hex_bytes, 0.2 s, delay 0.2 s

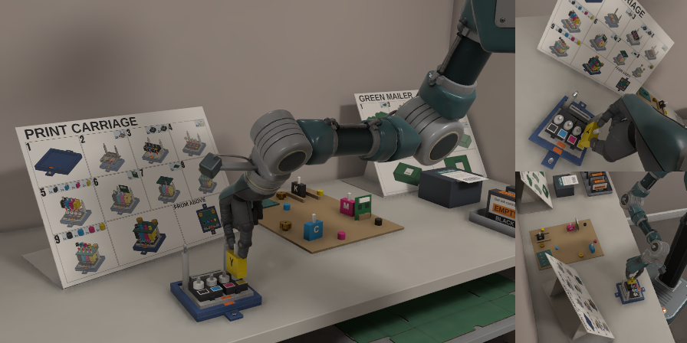R -30 352 825, 0 100 1, -49 -1 87, 11, tips 15 28 125, 15 64 125, 6 43 70, -10 38 61, -22 39 55. Base. Camera 445, 0 26 97, 100 -1 0

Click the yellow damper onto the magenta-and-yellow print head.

7ED80876B800800800E4A7FD81080D8057DC80F80180B81580180880D800800800800800800
